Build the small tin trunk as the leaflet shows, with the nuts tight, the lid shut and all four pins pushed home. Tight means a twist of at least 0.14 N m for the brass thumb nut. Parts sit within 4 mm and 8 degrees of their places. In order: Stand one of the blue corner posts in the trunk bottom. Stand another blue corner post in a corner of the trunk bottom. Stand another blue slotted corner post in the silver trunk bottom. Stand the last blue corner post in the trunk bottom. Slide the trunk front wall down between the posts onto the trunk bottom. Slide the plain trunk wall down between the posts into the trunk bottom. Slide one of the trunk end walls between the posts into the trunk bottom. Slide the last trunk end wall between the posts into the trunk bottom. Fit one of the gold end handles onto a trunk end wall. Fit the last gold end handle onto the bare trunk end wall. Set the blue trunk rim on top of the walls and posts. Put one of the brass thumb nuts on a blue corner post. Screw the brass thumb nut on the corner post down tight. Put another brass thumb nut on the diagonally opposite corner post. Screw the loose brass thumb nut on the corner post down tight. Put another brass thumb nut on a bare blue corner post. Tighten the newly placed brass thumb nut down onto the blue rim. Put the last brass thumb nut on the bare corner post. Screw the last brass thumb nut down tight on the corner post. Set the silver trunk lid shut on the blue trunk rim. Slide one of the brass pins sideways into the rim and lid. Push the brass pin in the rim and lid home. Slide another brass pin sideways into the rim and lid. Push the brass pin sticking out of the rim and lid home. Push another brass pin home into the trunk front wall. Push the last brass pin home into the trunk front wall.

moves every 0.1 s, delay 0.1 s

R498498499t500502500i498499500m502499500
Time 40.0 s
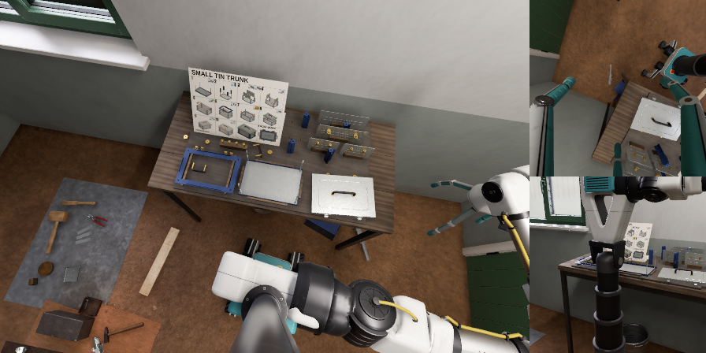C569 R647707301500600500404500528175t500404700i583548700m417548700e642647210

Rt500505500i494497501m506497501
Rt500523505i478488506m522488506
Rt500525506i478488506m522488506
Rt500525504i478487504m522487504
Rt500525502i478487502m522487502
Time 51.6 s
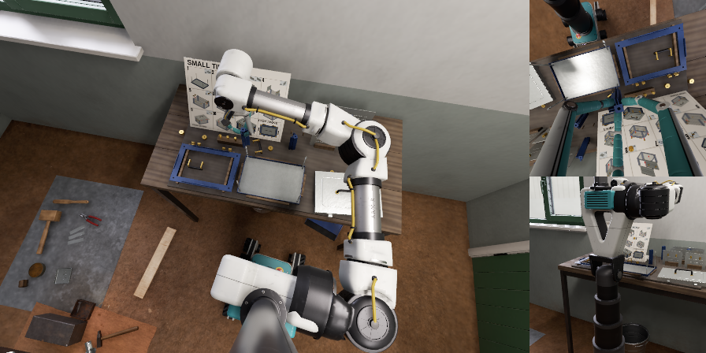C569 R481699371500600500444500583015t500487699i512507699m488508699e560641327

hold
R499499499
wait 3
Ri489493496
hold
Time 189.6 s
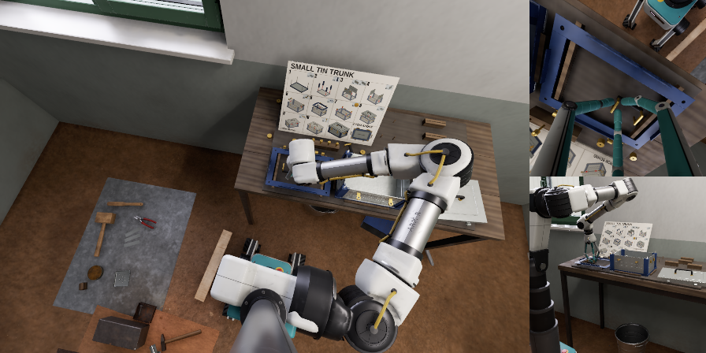C569 R531751356504598520402501519013t500487699i511506700m488507699e602635311

Rt500505500i495497500m504498500
Rt500501500i495497500m504498500
Ri500500499m504497500
Ri501500499m504497500
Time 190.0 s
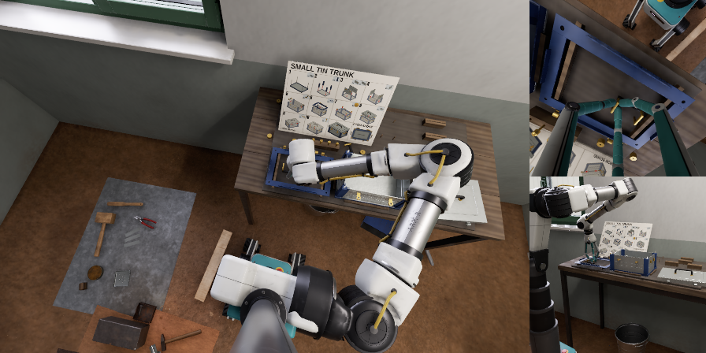C569 R531751356504598520402501519006t500489700i507505700m493505700e602635311

Rm505497500
Rt500505498i494496498m504497497
Rt500511496i487492495m509493494
Rt500515494i482489492m514490492
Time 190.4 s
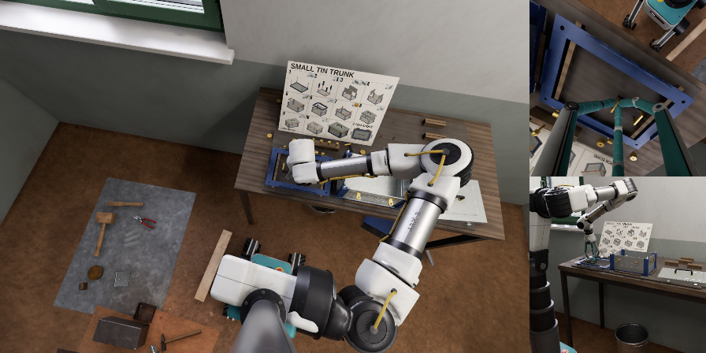C569 R531751356504598520402501519003t500489699i506504699m496504699e602635311

Rm515489493
hold
hold
R499489500e502491497
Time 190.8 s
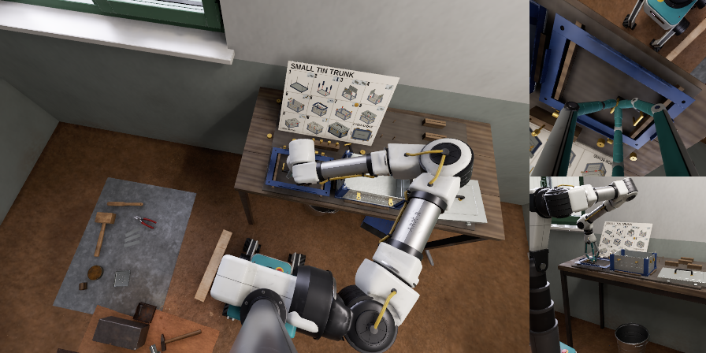C569 R531751356504598520402501519001t500491699i504504699m496503699e602635311

R499479499e502484495
R502473499e507479491
R506474498500499500500
R516476498500497500500
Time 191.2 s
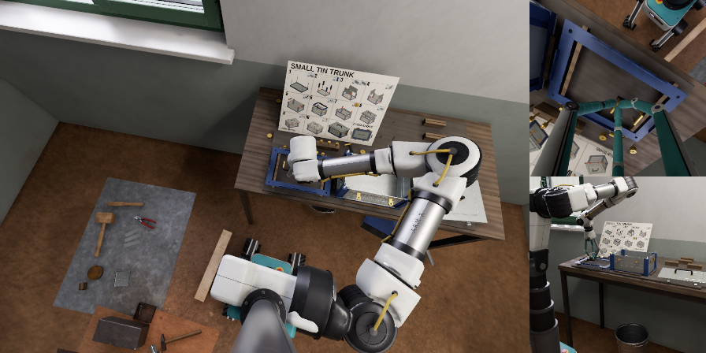C569 R532744356504598520402500519001t500491699i504504699m496503699e603631310

R526477496499494500500
R538474494499491500500
R546470493498488499500
R551467492498484499500e538480453
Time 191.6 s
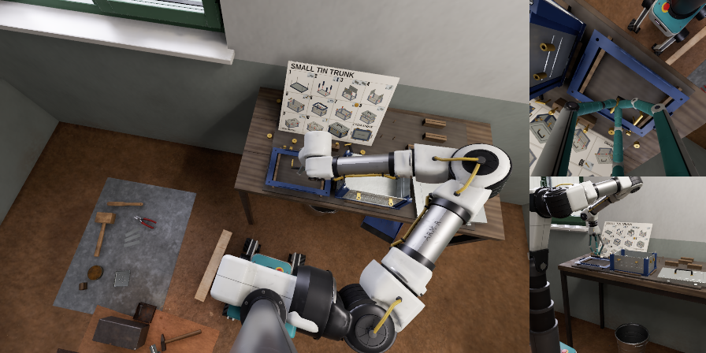C569 R542736355502598520401500511001t500491699i504504699m496503699e610625302

R553465492498482499500e537481449
R554465492498480499500e535485447
R553466492498479499500e532491448
R551467493498478499500e528496451
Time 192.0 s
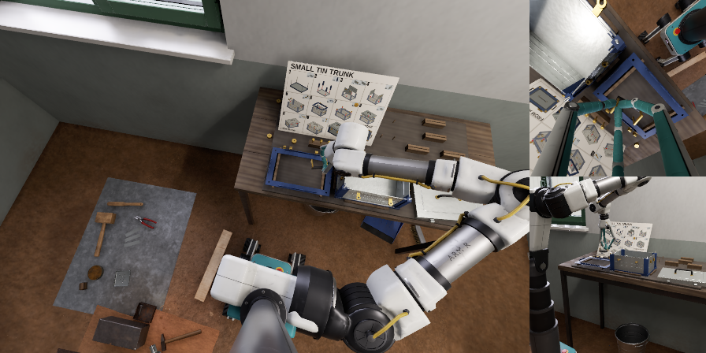C569 R560725352499598518401501489001t500491699i504504699m496503699e623619285

R549468494498478499500e524499455
R547469494498477499500e521501458
R545470494498477499500e518503461
R544471493499477500500e515505464
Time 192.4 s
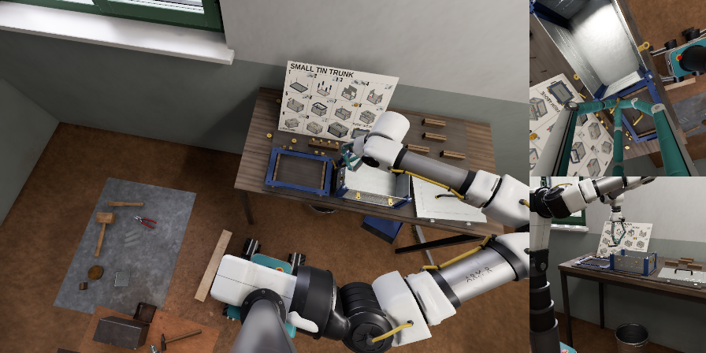C569 R577714350495599515407501463001t500491699i504504699m496503699e632618269

R544472494499478500500
R544472494500478500500
R544473494500477500500
R545475494500477500500e509508477
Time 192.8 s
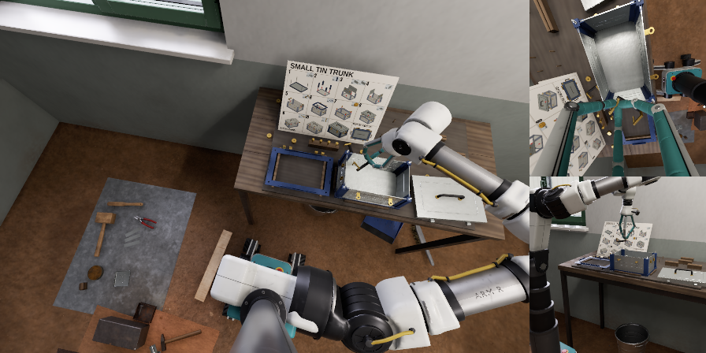C569 R593704348490599513420500440001t500491699i504504699m496503699e637619257

R546476493500477500500e507506480
R547479493500478500500e506507482
R548481493500478501500e505508486
R549485493501478501500i484490493m514488493e504508490
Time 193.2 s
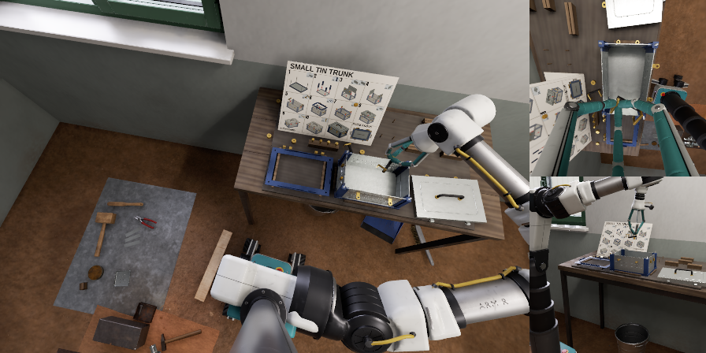C569 R609697346486599510439499420001t500491699i504504699m496503699e639622250

R549489493501479501500
R548496493501481500500
R546503493501483501500
R542513494501485500500
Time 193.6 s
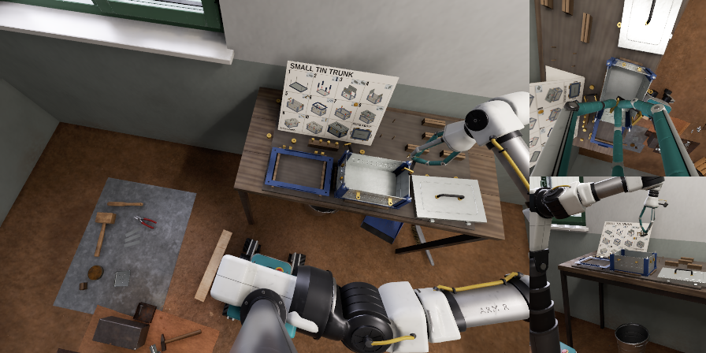C569 R626694344482598507461499408001t500491699i504504699m495503699e640625247

R537521495501488500500e503512500
R531531496501490500500e502511501
R525538496501492500500e503514503
R518546497501494500500e503516503
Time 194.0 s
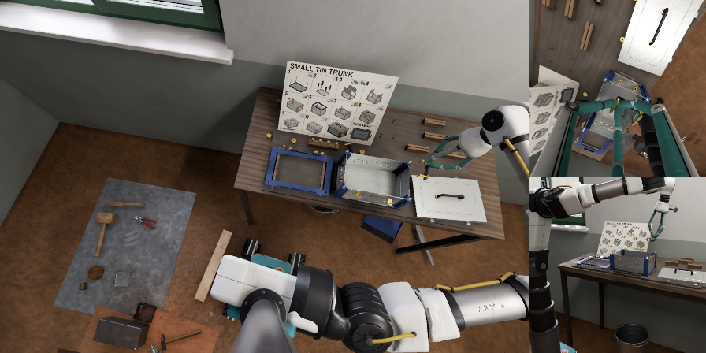C569 R639702342480598505475500403001t500491699i504504699m495503699e641629247

R513550497501496500500
R508549498501497500500
R503542499e503522505
R498531500500498500500e501516504
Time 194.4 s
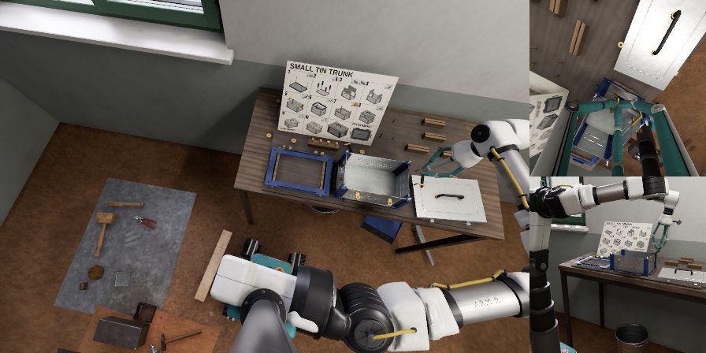C569 R644720342479598505480501402001t500491699i504504699m495503699e642634248

R495521500
R494510500
R495503500501500499500t500513496m516489492
hold
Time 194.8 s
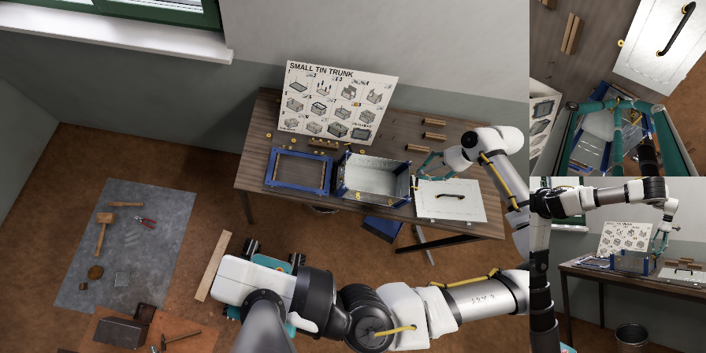C569 R643727342479598504481500402001t500491699i504504699m495503699e642638249

hold
Rm516490492
hold
hold
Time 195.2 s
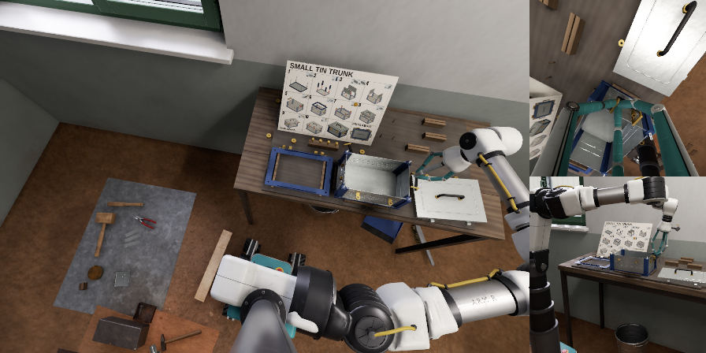C569 R643727342480598505481501402001t500491699i504504699m495503699e643638248

R499499499499499499500
R498499500497496496500
R497499500496495495500
R497499500497496496500
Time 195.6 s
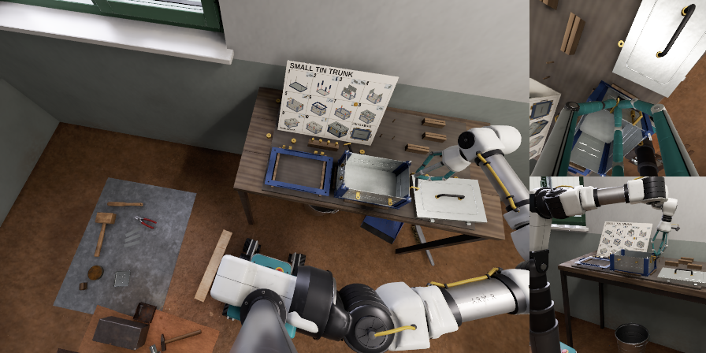C569 R643727342482598503484500401001t500491699i504504699m496503699e642638249

hold
hold
R499500499
hold
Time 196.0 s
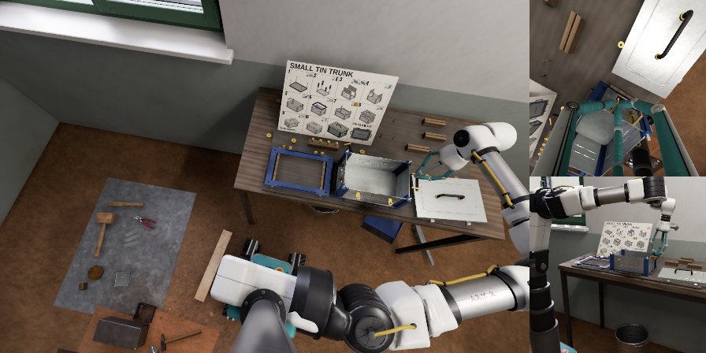C569 R643727342484599501486498401001t500491699i504504699m496503699e642637251

R498501499
R498501499
R498502499
R499503499
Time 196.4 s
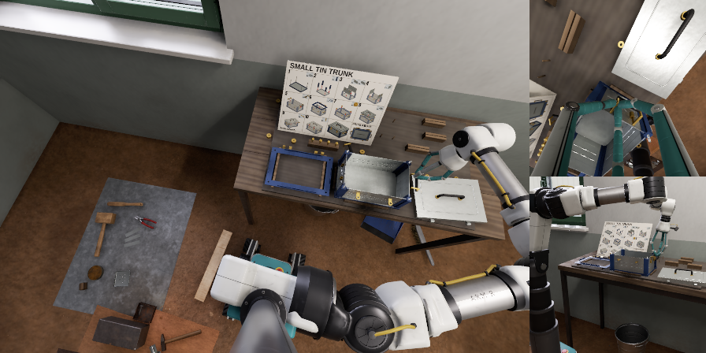C569 R643728342484599501486498401001t500491699i504504699m496503699e642638251

R498504500500500501500
R498505499500500502500
R498505500501500502500
R499505499
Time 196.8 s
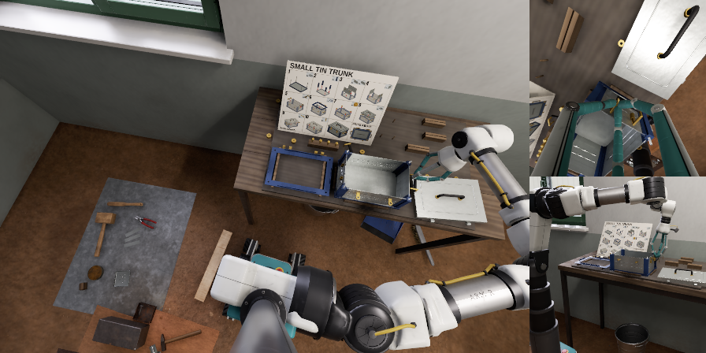C569 R643730342483599500486498401001t500491699i504504699m496503699e642638252

R499505499
R498505499
R498505499
R498502499500500500500
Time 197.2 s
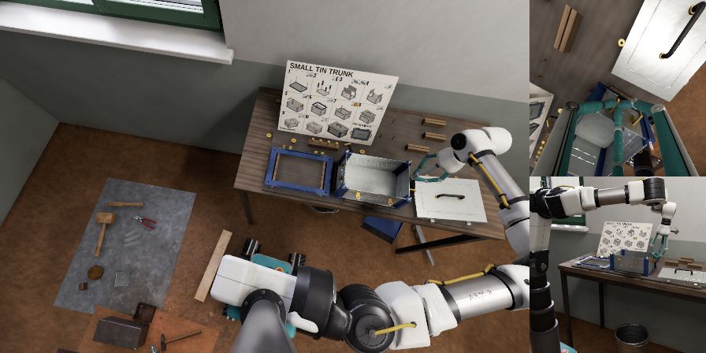C569 R643733342482598501486499401001t500491699i504504699m496503699e642639252

R499500499
hold
hold
hold
Rt500508497i490493495m510494495
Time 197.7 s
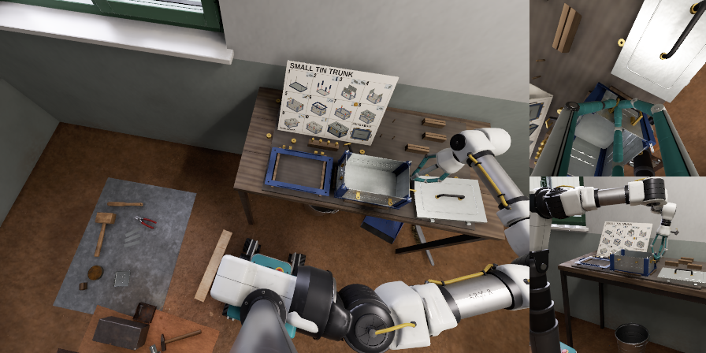C569 R643733342482598501486499401001t500491699i504504699m496503699e642640252

R499498499t500502499i498498499m502498499
Rt500499500i501500500m499500500
Rt500499500i501501500m499501500
Rt500499500i501501500m499501500
Rt500498500i502501500m498501500
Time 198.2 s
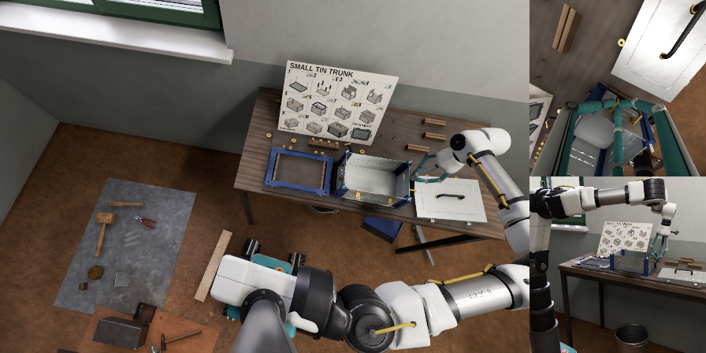C569 R643733342482598501486499401005t500488699i505505699m494504699e642640252

R499499499t500497500i502501500m498501500
Rt500498500
R499497499i504502500m496502500
R500488499t500498500i507502500m494503500
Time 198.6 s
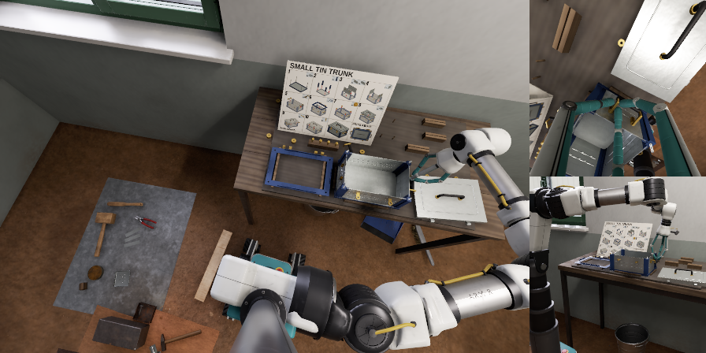C569 R643733342482598501486499401010t500486699i507506699m492506699e642640252

R501477499i506502500
R498466502t500498500e499490502
R492461506500499500500e497485505
R480466515500497500500i501500500m499500500
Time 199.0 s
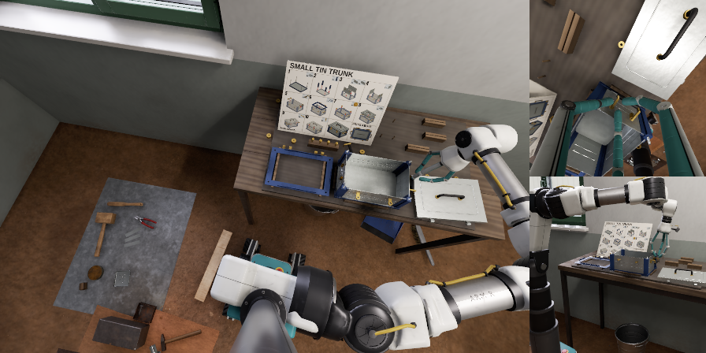C569 R644728342482598501486499401020t500484699i514508699m486509699e642638251

R469475525500495500500
R459489534500493501500
R453500539500492501500
R451509541500491501500e483498547
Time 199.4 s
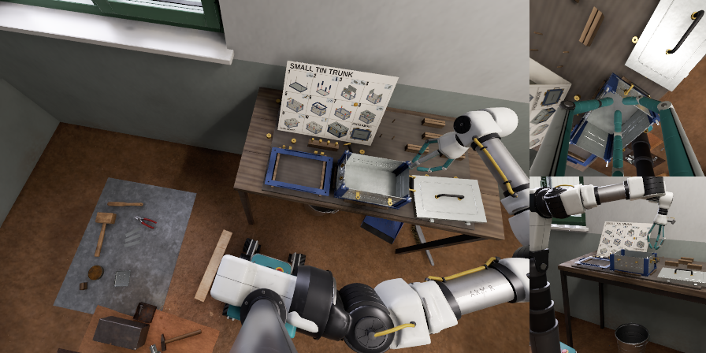C569 R635719350482598500491499400021t500483699i515509699m485509699e640634258

R450514541500490501500e480499548
R450515541501489501500
R451517540501489501500
R451517540501489501500
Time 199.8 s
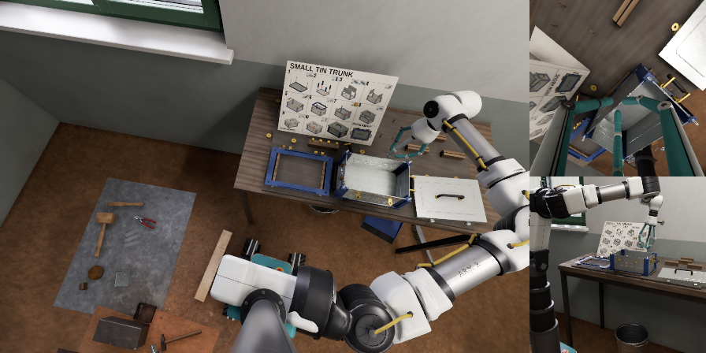C569 R618723364480598498503498400021t500483699i515508699m485509699e633633275

R451517540501490501500e471511547
R452519539501491500500e469513545
R455522537501493500500
R463527530501495500500e475527533
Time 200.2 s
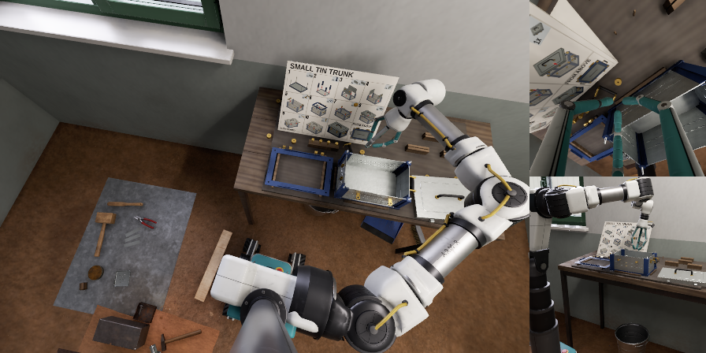C569 R602730378480598496515499401021t500483699i515508699m485509699e623637291

R473529522501497501500e482533523
R484527512e490531513
R492522505501499500500e495526507
R496513501e498516502
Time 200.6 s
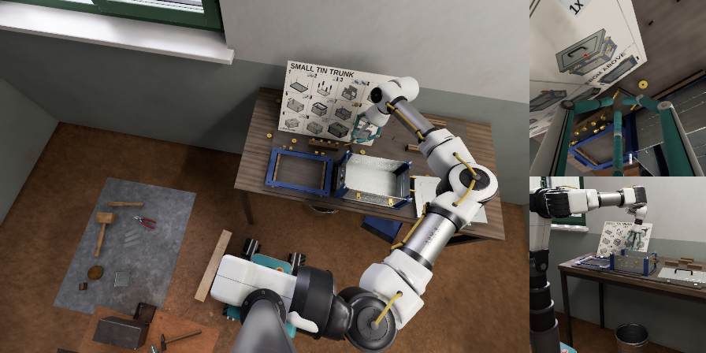C569 R592739386479598495520499402021t500483699i515508699m485509699e616646300

hold
hold
hold
hold
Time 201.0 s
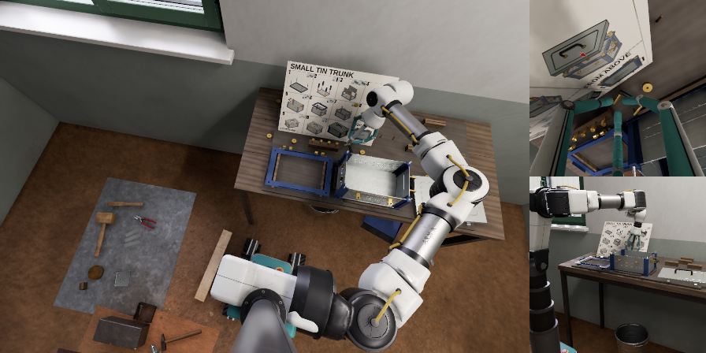C569 R591743387480598495521500402021t500483699i515508699m485509699e616650301

R499508499501500500500
R499516498
R499521498e499519501
R500517498e499519501
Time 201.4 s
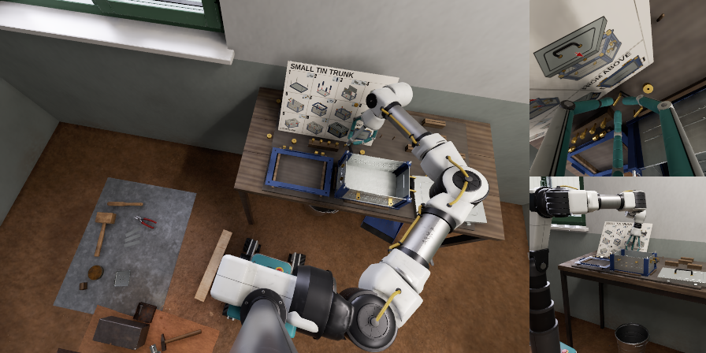C569 R591746387480598496521500402021t500483699i515508699m485509699e616651301

R499510499e499514500
Re499508501
hold
hold
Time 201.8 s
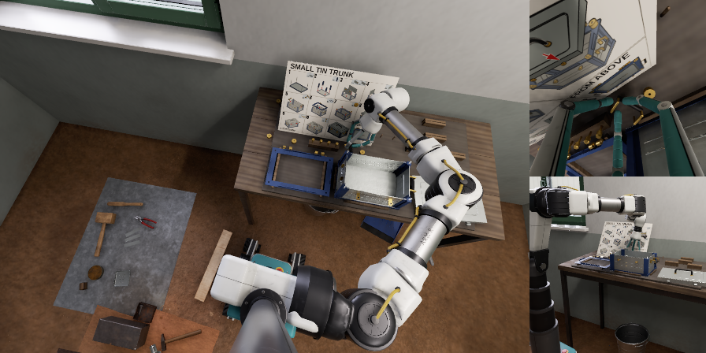C569 R591751387480598496521501402021t500483699i515508699m485509699e616656300

hold
Rt500502500i498499500m502499500
Rt500505500i496498500m504497500
hold
Rt500505500i496498500m504497500
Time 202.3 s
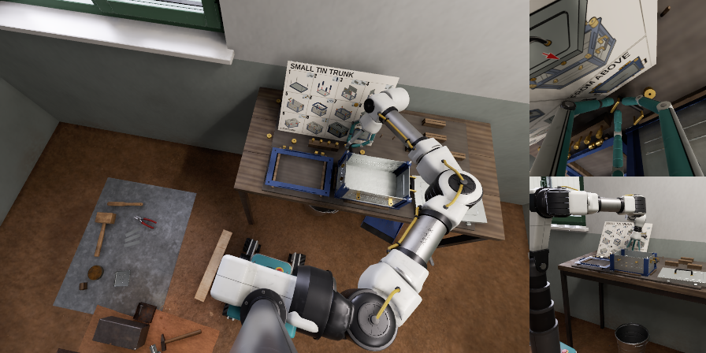C569 R591751387480598496521501402017t500486699i513508699m487508699e616656300

Rt500505500i496498500m504498500
Rt500505500i496498500m504498500
Rt500499500i496497500m500500499
Rt500505498i495496498m505496498
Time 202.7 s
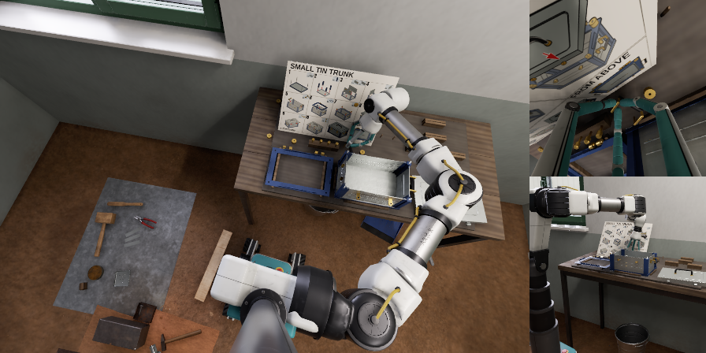C569 R591751387480598496521501402007t500490700i509506700m491506700e616656300

Rt500510496i490493495m511492495
Rt500515494i485490492m517490493
Ri487491493m514491493
Rt500514495i487490494m513490494
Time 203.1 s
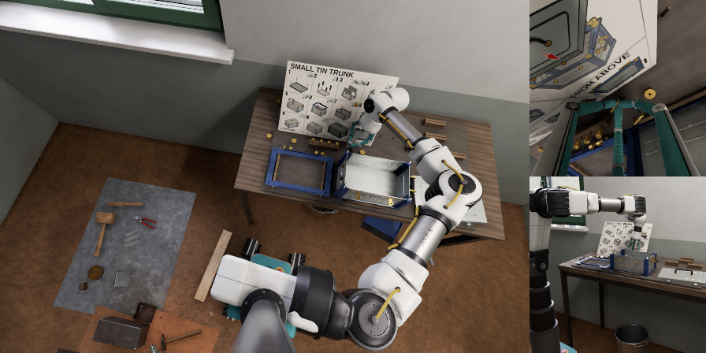C569 R591751387480598496521501402002t500491699i505504698m495504698e616656300

Ri488490494
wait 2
R499488499
R499476499
R498460499500503499500
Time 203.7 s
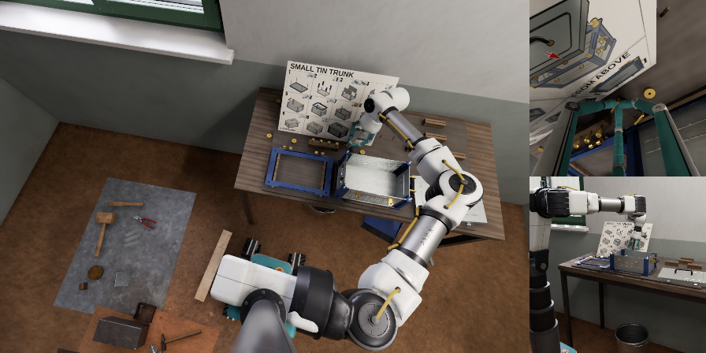C569 R591749386480598496521501402001t500492699i504504698m496505698e616655300

R498451498499507498500i488489494m512489494e503475498
R497442497498512498500
R496436496496517497500
R495433493495523497500
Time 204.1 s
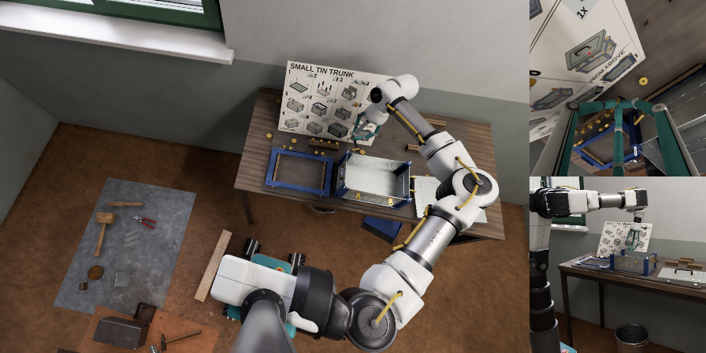C569 R591732386481598497512499401001t500491699i504504698m496504698e618647298

R493433490495528496500e501465495
R491438487494532495500e501464490
R489445484494535494500i489489494m512488494e500464490
R488456483494538494500
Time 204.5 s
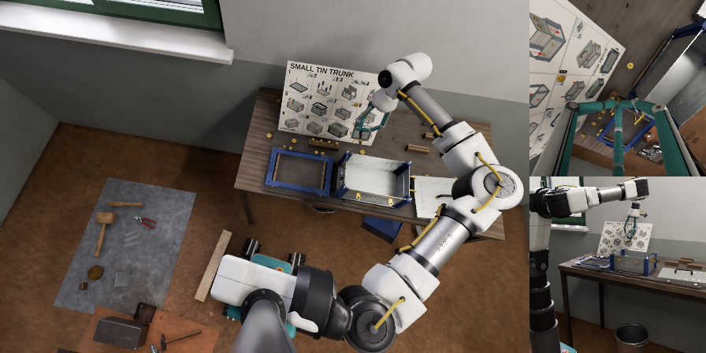C569 R589710383485599497478494403001t500491699i504504698m496504698e619635295

R488465482495540494500
R487473481495543494500
R486479479495546493500e500478490
R486485478496549493500e500479490
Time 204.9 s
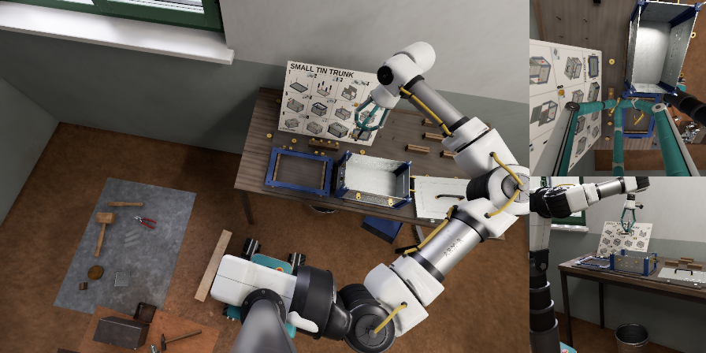C569 R586698377491600497434492425001t500491699i505504698m496504698e620626292

R486490478497550493500e499479491
R486494478498551493500i490489495m511488494e500483491
R486498479498551493500e498484493
R485501479499551493500e497484494
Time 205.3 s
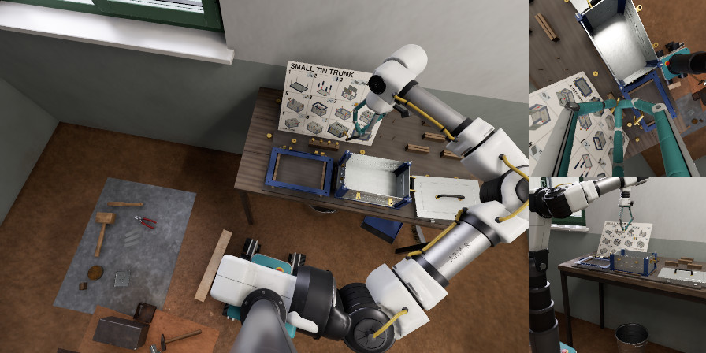C569 R582695370498600497403497476001t500491699i505504698m496504698e620618288

R485504479500551492500
R485505479501551492500
R486507479502552492500e495486496
R485509478503552493500e495486496
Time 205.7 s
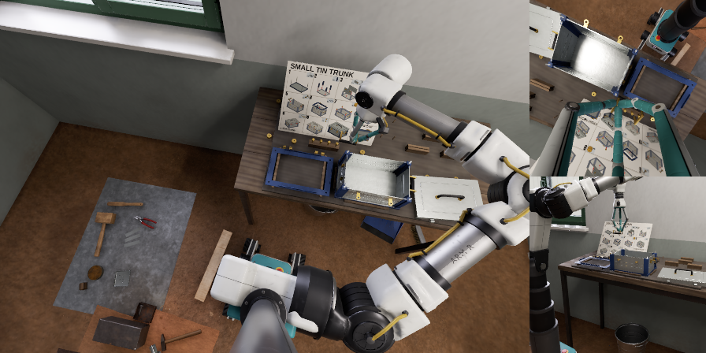C569 R578697363506600497407506536001t500491699i505504698m496504698e619612286

R485510478504551493500e493485497
R484513476505551492500e493486498
R484516476506551492500e492487500
R484520476507549493500e492489501
